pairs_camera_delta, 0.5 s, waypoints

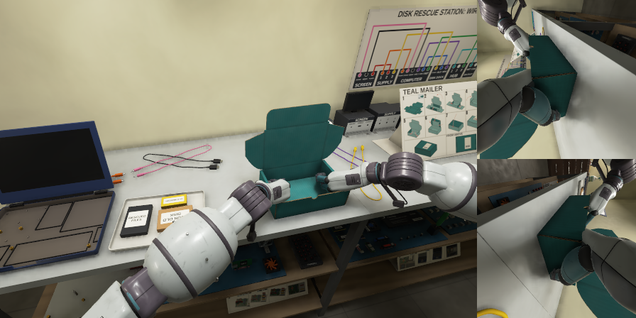R 321 74 845, -10 -2 100, -98 19 -9, 3, tips 21 42 154, 30 66 154, 5 65 155. L 91 102 802, -22 -2 97, -96 16 -22, 4, tips 15 -46 153, 30 -71 154, 6 -70 149. Base. Camera 586, -2 -81 -58

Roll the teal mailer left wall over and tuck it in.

R: position x=+2 y=+12 z=+15 rotation rx=+2.9 ry=+0.1 rz=+0.4 grip=-3 thumb thumb_x=+5 thumb_y=+37 thumb_z=-15 index index_x=-1 index_y=-18 index_z=-8 middle middle_x=+1 middle_y=-11 middle_z=-6 | L: position x=-1 y=+17 z=+17 rotation rx=+0.5 ry=-0.7 rz=+0.3 grip=+4 thumb thumb_x=+0 thumb_y=+2 thumb_z=+0 index index_x=+0 index_y=-3 index_z=+0 middle middle_x=+0 middle_y=-2 middle_z=+0 | base forward=+0 left=+0 turn_left=+0.0
